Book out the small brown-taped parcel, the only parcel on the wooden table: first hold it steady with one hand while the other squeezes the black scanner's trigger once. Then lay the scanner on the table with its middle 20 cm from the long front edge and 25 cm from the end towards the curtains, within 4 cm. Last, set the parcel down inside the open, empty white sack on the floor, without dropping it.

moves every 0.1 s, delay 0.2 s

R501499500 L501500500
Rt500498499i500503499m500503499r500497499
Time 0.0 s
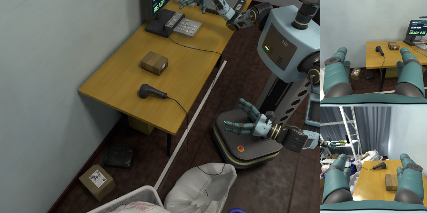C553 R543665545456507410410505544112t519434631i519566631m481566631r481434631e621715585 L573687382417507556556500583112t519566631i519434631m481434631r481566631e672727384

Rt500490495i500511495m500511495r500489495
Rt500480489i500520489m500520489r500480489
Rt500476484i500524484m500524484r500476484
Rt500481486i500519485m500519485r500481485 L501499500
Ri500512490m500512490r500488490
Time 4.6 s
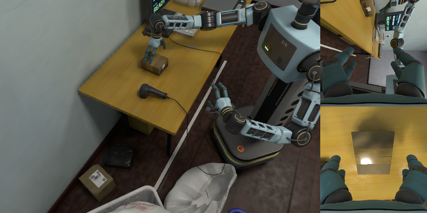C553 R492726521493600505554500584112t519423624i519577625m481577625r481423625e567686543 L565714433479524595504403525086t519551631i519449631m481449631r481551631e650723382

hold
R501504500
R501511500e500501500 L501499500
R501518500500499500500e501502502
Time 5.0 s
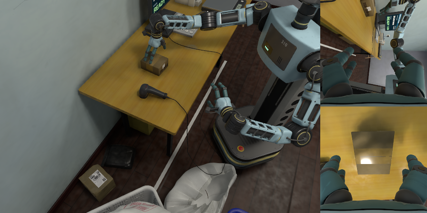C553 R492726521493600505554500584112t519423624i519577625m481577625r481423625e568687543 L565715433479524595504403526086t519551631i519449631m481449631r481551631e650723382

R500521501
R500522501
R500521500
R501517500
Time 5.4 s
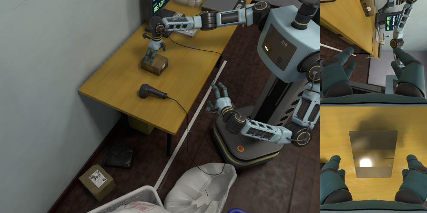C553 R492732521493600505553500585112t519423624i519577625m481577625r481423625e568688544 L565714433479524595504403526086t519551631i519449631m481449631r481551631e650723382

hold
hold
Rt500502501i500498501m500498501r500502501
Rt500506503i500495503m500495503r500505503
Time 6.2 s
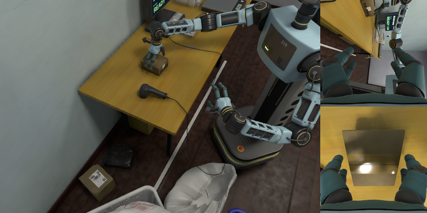C553 R492738521493600505553500585112t519428627i519572627m481572627r481428627e568689543 L565714433479524595504403526086t519551631i519449631m481449631r481551631e650723382

Rt500505503i500495503m500495503r500505503
Ri500495502m500495502r500505502
Rt500505502i500496502m500496502r500504502
Rt500505501i500496501m500496501r500504501
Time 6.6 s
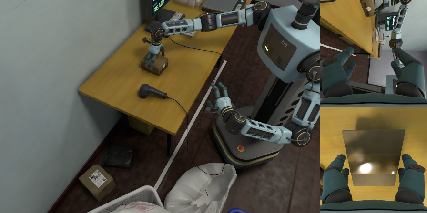C553 R492738521493600505553500585112t519433631i519567630m481567630r481433630e568689543 L565714433479524595504403526086t519551631i519449631m481449631r481551631e650723382

Rt500505500i500494500m500494500r500506500
Rt500502500m500498500
Rt500502501i500496502m500496502r500504502
Rt500506502i500490504m500489504r500509504
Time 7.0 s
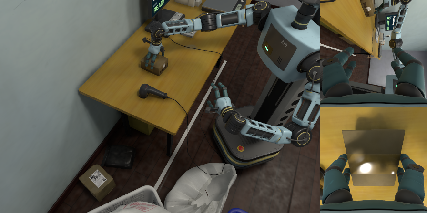C553 R492738521493600505553500585110t519437631i519564630m481564630r481437630e568689543 L565714433479524595504403526086t519551631i519449631m481449631r481551631e650723382

Rt500511503i500484505m500482505r500516505
Ri500483504r500517504
Ri500485504
hold
hold
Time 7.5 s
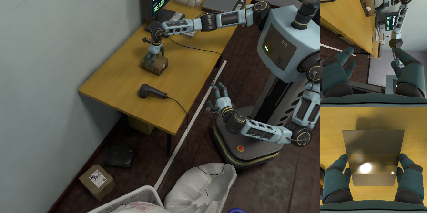C553 R492738521493600505553500585107t519439632i519562632m481562632r481438632e568689543 L565714433479524595504403526086t519551631i519449631m481449631r481551631e650723382

hold
R501498500
R501491500
R501480500499501500500
R501462500498507500500
R502448500497513499500
R505442498496518499500
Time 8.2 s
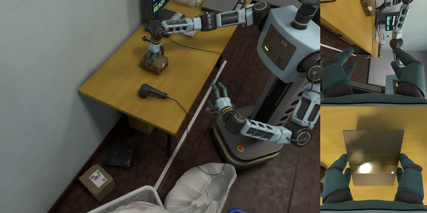C553 R492732521493600504555500584107t519439632i519562632m481562632r481438632e568687543 L565714433479524595504403526086t519551631i519449631m481449631r481551631e650723382

R509445495495520498500
R517455488496520498500
R525467481496520498500e500495507
R537481472496519498500e503505516
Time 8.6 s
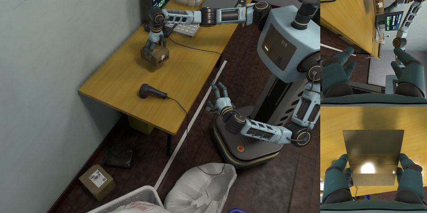C553 R494714519495600500572503569107t519439632i519562632m481562632r481438632e566680543 L565714433479524595504403526086t519551631i519449631m481449631r481551631e650723382

R546493465495519497500e505509521
R552500460495518497500e506509521
R554504457495518497500e505504519
R555505456495518497500e504499516
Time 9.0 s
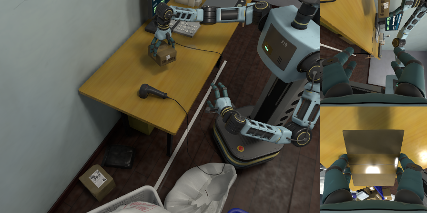C553 R507709508496600497586505550107t519439632i519562632m481562632r481438632e568683550 L565714433479524595504403526086t519551631i519449631m481449631r481551631e650723382

R555506456495518496500e502495511
R555505456495518496500e501491508
R555505457495518496500e499491502
R556505457495518497500e498497496
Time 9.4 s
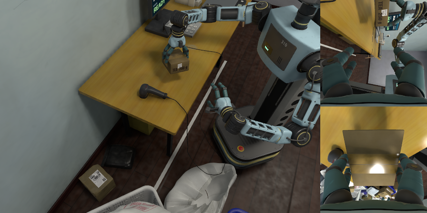C553 R525711493497600492595505530107t519439632i519562632m481562632r481438632e569682556 L565714433479524595504403526086t519551631i519449631m481449631r481551631e650723382

R556505457495518497500
R556505456495518497500
R555505456495518497500
R555505456495518497500
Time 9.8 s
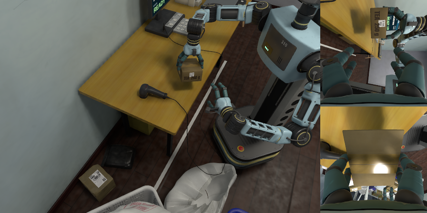C553 R544713478497599488600504508107t519439632i519562632m481562632r481438632e569682553 L565714433479524595504403526086t519551631i519449631m481449631r481551631e650723382

R552504458495517497500
R538502471496512497500
R520501485
R507500496499502499500
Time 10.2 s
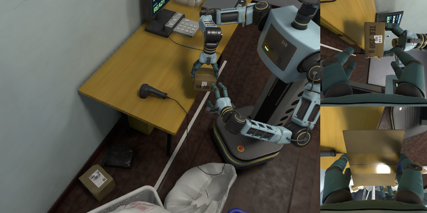C553 R560714463497599484599501488107t519439632i519562632m481562632r481438632e567685545 L565714433479524595504403526086t519551631i519449631m481449631r481551631e650723382

hold
hold
L498504513
L496508525499500500500
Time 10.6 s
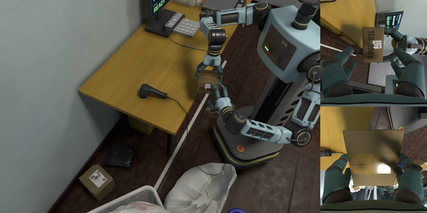C553 R562715462497598483599500486107t519439632i519562632m481562632r481438632e567685544 L565714433479524595504403526086t519551631i519449631m481449631r481551631e650723382

L494510533
L494509533
L495508530e493507516
L495507529
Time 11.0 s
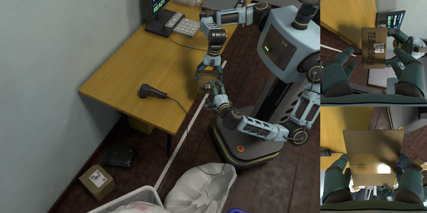C553 R562715462497598483599500486107t519439632i519562632m481562632r481438632e567685544 L563718442479525595503404526086t519551631i519449631m481449631r481551631e648725385

L495507528
L495506526
L497504518
hold
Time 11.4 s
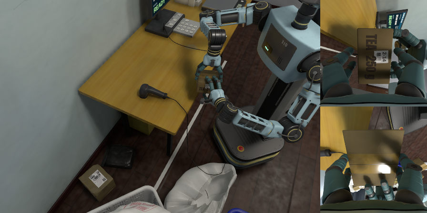C553 R562715462497598483599500486107t519439632i519562632m481562632r481438632e567685544 L561720452479525595504404526086t519551631i519449631m481449631r481551631e646727390

Rt500510503i500486503m500485504 L501500502500499500500
Lt500496500i500505500m500505500r500495500
L501500500
Lt500496500i500505500m500505500r500495500
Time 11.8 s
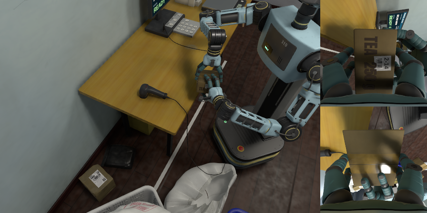C553 R562715462497598483599500486107t519439632i519562632m481563632r481438632e567685544 L561721454479525594503404526085t519551631i519449631m481449631r481551631e646727391

Lt500496500i500505500m500505500r500495500
Lt500496500i500505500m500505500r500495500
Lt500495500i500505500m500505500r500495500
Lt500495500i500505500m500505500r500495500
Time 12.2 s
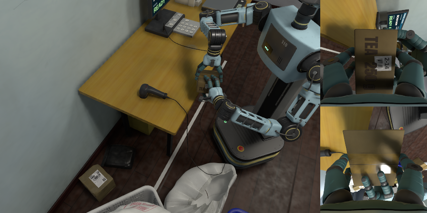C553 R562715462497598483599500486107t519439632i519562632m481563632r481438632e567685544 L561721454479525594503404526074t519545631i519456631m481456631r481544631e646727391

Lt500495500i500505500m500505500r500495500
Lt500501500i500505500m500505500r500499500
Lt500501500i500505500m500505500
Li500505500m500505500r500501500
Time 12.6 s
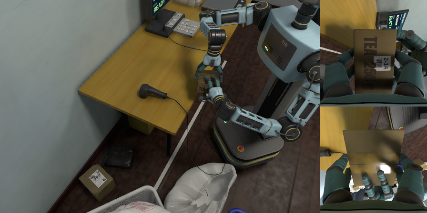C553 R562715462497598483599500486107t519439632i519562632m481563632r481438632e567685544 L561721454479525594503404526065t519542631i519461631m481461631r481541631e646727391

Li500501500m500501500r500499500
Lt500495500i500506500m500506500r500492500
Lt500491500i500512499m500512499r500485500
Lt500489499i500516498m500516498r500482498
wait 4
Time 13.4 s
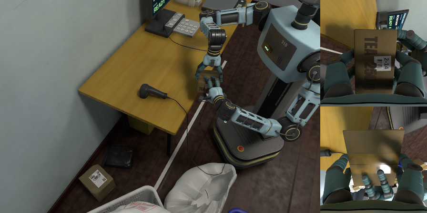C553 R562715462497598483599500486107t519439632i519562632m481563632r481439632e567685544 L561721454479525594503404526060t519541631i519464631m481463631r481540631e646727391

hold
hold
L502499500
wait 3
Rt500505501i500493502m500492502r500507502
Rt500499500i500499500m500499500r500499500
R501499501t500498500i500502500m500502500r500498500
Rt500496499i500504499m500504499r500496499
Rt500489495i500510495m500510495r500489495
Rt500486493i500513493m500513492r500487493
R501500500i500510494m500509494
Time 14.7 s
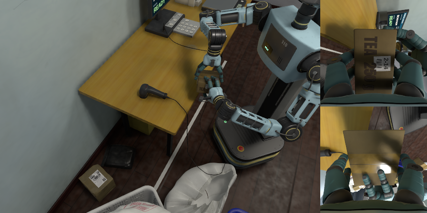C553 R562715462497598483599500486112t519433631i519568630m481569630r481433630e567685544 L561721454479525594503404527060t519540631i519464631m481463631r481540631e646727391

hold
Rm500501499
Rt500500499
hold
hold
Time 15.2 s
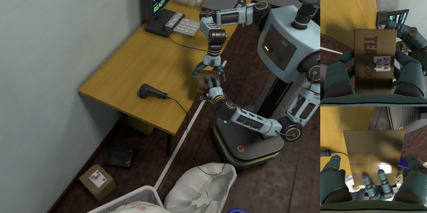C553 R562715462497598483599500486112t519423624i519578624m481577624r481423625e567685544 L561721454479525594503404527060t519540631i519464631m481463631r481540631e646727391

R501491502
R500476505500499501500e497483503
R495469509498496504500t500511507i500487507m500488507r500513507e497476509
R486477511496493508500e500482517
R478491513495489511500t500511506i500488506m500488506r500512506e503492522 L501499501
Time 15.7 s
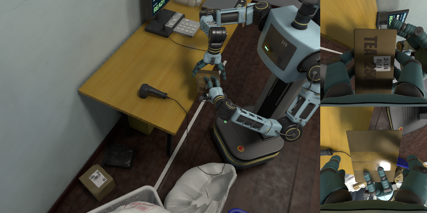C553 R561709464496598482599502487112t519425626i519576625m481576625r481425626e567681545 L561721454479525594503404526060t519540631i519464631m481463631r481540631e646727391

R472501513494487513500t500512502i500489502m500489502r500511502
R470506513493486515500t500512501i500487501m500489501r500513501 L502501497503499500500
R469507513492486515500t500511499i500487500m500488500r500512500 L504503489510498500500
R470508513492485516500t500510500i500488500m500488500r500511500 L506506482515498500500
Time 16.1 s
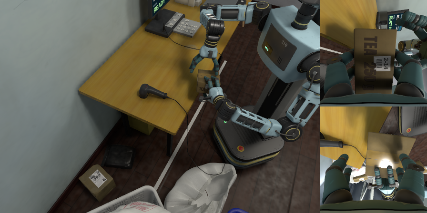C553 R552707468485595474599515501102t519442632i519560631m481560631r481441632e568679554 L561721454478525594503403526060t519540631i519464631m481463631r481540631e646728391

R469508513492485516500t500510500i500489500m500489500r500510500 L507508479519497500500
R469508512492485516500t500511500i500488500m500489500r500511500 L507509478519497500500
R468509513492486516500t500511500i500488500m500488500r500511500 L507508479520497500500
R468509513493486516500t500499500i500499500m500499500r500500499 L507508479520497500500
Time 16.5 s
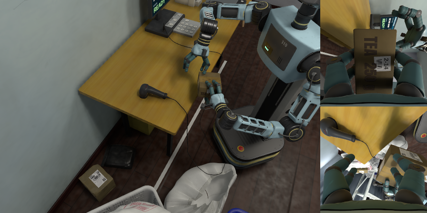C553 R541710472474589462593534516076t519455632i519546631m481547631r481453632e573682564 L563723447475506597502400507060t519540631i519463631m481463631r481539631e652731394

R469509513493486516500t500503500i500493500m500493500r500506500 L508509479520497499500
R469508513492486516500t500508499i500487499m500488499r500512499 L508509479520497499500
R469508513492485516500t500504500i500495500m500496500r500505500 L508509479519497499500
R468508513492485516500t500501500i500498500m500498500r500502500 L507508479519497500500
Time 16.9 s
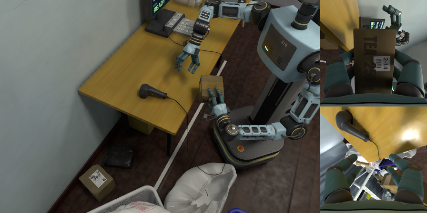C553 R529713476466579449581552528060t519461631i519537631m481538631r481461631e578684573 L565726439472484594501401484060t519540631i519463631m481463631r481539631e657733398

R468508513492485516500t500499500i500503500m500502500r500498500 L507508479519497500500
R468508513492486516500 L507508479519497500500
R468508513492486516500i500502500 L507508480519497499500i500517498m500517498
R468508513492486516500 L507508480519497499500
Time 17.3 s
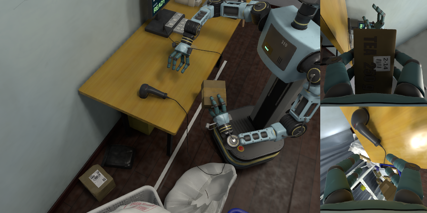C553 R518716480463567436564568535057t519462631i519536631m481537631r481463631e583686577 L567729432468463587502408462060t519540631i519463631m481463631r481539631e658735402

R468508514492486516500 L507508480520497499500
R468509513492486516500 L507508480520497500500
R468509512493486517500 L507508480519497500500
R471513506493486516500 L505506484515498500500
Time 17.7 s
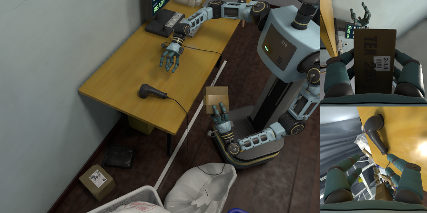C553 R507719484464554424544582538058t519463631i519537631m481537631r481463631e584690577 L569731424464444575503419441060t519540631i519463631m481463631r481539631e657736405

R476520499493487516500 L503503491509499500500
R482529490493487515500 L502500497504500500500
R487538482494488514500
R493535481495491511500 L501499500
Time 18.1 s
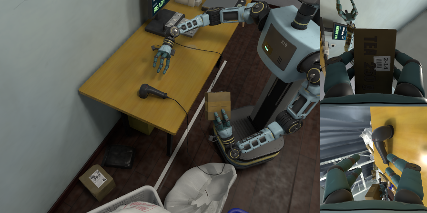C553 R497725485469541414522591536058t519463631i519537631m481537631r481463631e582699569 L570733420462435566504428431060t519540631i519464631m481463631r481539631e656736407

R498523487497495507500
hold
hold
hold
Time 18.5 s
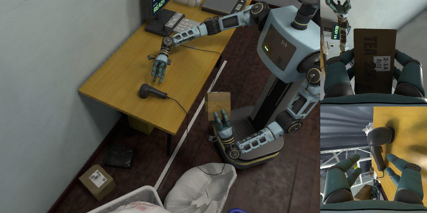C553 R495734480473534410510594532058t519463631i519537631m481537631r481463631e580706559 L570733420462435566504428431060t519540631i519464631m481463631r481539631e656736407

hold
L501499500
hold
R502498499
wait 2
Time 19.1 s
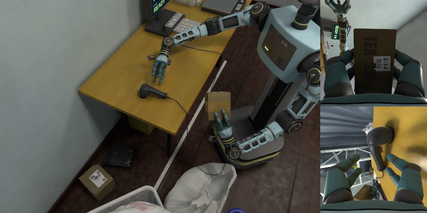C553 R495734480473534410510594533058t519463631i519537631m481537631r481463631e580706559 L570733420462435566504428431060t519540631i519464631m481463631r481539631e656736407

hold
R499507493
R497515486
R495521481
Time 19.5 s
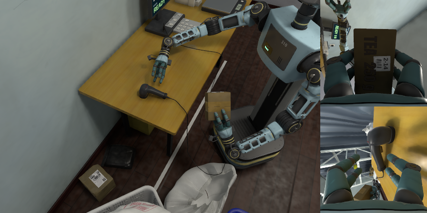C553 R495734480473534410509594533058t519463631i519537631m481537631r481463631e580706559 L570733420462435566504428431060t519540631i519464631m481463631r481539631e656736407

R495520480
R495514480
R496507481
R496502481
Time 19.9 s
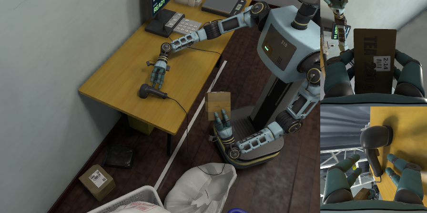C553 R493741473473534410510594532058t519463631i519537631m481537631r481463631e578708550 L570733420462435566504428431060t519540631i519464631m481463631r481539631e656736407

R496499481
R496499481
R496499482
R498499488
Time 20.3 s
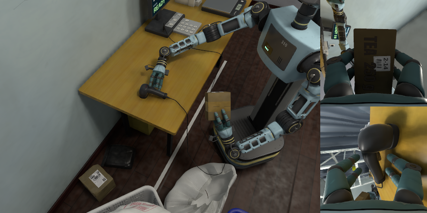C553 R491742466473534410510594532058t519463631i519537631m481537631r481463631e576706543 L570733420462435566504428431060t519540631i519464631m481463631r481539631e656736407

hold
hold
Rt500505500i500495500m500495500r500505500
hold
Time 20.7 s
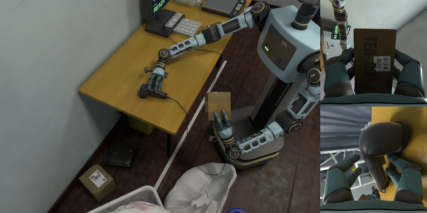C553 R490742463473534410509594533058t519463631i519537631m481537631r481463631e575706539 L570733420462435566504428431060t519540631i519464631m481463631r481539631e656736407

Rt500505500i500495500m500495500r500505500
Rt500505500i500495500m500501500r500505500
Rt500505500i500495500m500501500r500505500
Rt500505500i500495500r500505500
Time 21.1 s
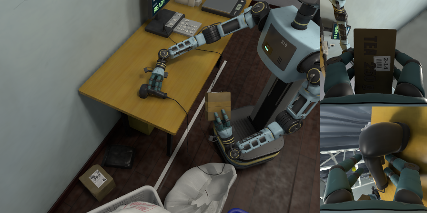C553 R490742463473534410509594533047t519468631i519532631m481534631r481468631e575706539 L570733420462435566504428431060t519540631i519464631m481463631r481539631e656736407

Rt500505500i500500499r500505500
Rt500501500i500501500r500505500
Rr500505500
Rt500499500r500505500
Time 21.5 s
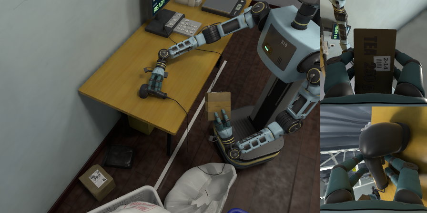C553 R490742463473534410509594533043t519472631i519531631m481535631r481474631e575706539 L570733420462435566504428431060t519540631i519464631m481463631r481539631e656736407

Rr500505500
Rr500505500
Rr500505500
Rr500505500
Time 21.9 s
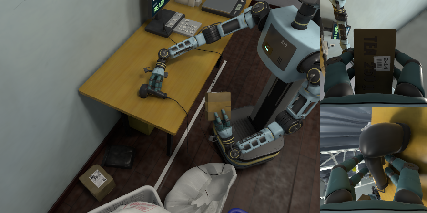C553 R490742463473534410509594533044t519471631i519531631m481535631r481479631e575706539 L570733420462435566504428431060t519540631i519464631m481463631r481539631e656736407

Rr500505500
Rr500505500
Rr500503500
Rt500504499i500494499m500494499r500505498
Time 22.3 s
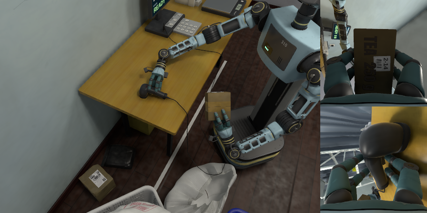C553 R490742463473534410510594533044t519472631i519531631m481535631r481484632e575706539 L570733420462435566504428431060t519540631i519464631m481463631r481539631e656736407

hold
Rt500504499r500505498
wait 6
R502487501i500494499m500494500r500506498
R504475500500499500500t500504500
R513459498499498500500i500493499
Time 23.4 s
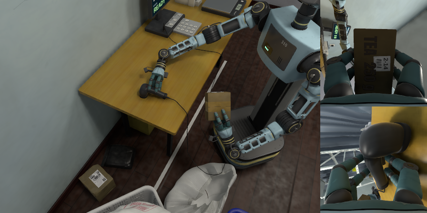C553 R490742463473534410510594533041t519473631i519530631m481534631r481485631e575706540 L570733420462435566504428431060t519540631i519464631m481463631r481539631e656736407

R523450496499496500500m500494499
R532445495499494500500t500503499
R536443494498493501500
R538444493498493501500
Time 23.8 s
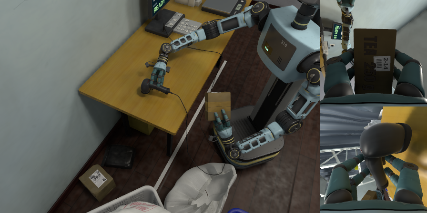C553 R496726462476534409509594533040t519474631i519530631m481533631r481485631e576703551 L570733420463435566504428431060t519540631i519464631m481463631r481539631e656736407

R540446492497493500500
R543450492498493500500
R546455491498493500500
R551463490498493500500
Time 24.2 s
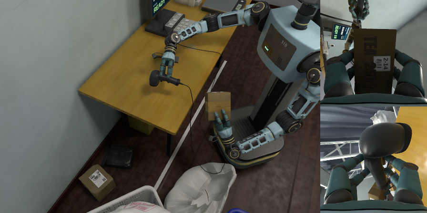C553 R509708459483532407506595531040t519474631i519530631m481533631r481485631e577698561 L570733420463435566504428431060t519540631i519464631m481463631r481539631e656736407

R555469489498494500500
R560476488498494500500
R563481488498494501500e507490518
R565484487498494500500
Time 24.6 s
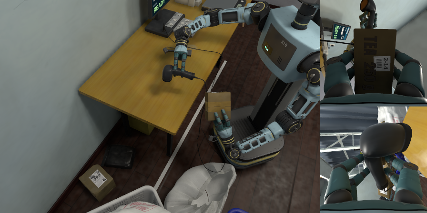C553 R527697456489530405504595530040t519474631i519530631m481533631r481485631e579694568 L570733420463435566504428431060t519540631i519464631m481463631r481539631e656736407

R566485487498494500500
R566485487498494500500
R566486487498494500500
R566485487499494501500
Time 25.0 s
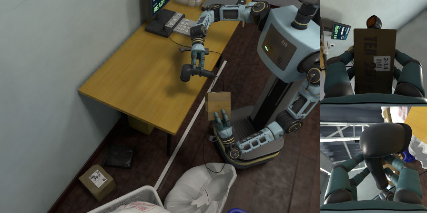C553 R550692451494528404502596528040t519474631i519530631m481533631r481485631e581691573 L570733420463435566504428431060t519540631i519464631m481463631r481539631e656736407

R566486486499494500500
R566486486499495500500
R562486487498495500500
R544489492
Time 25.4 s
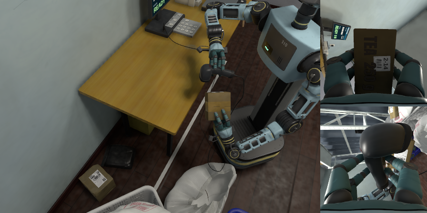C553 R572688446500527404500596527040t519474631i519530631m481533631r481485631e580689573 L570733420463435566504428431060t519540631i519464631m481463631r481539631e656736407

R523494496
hold
hold
hold
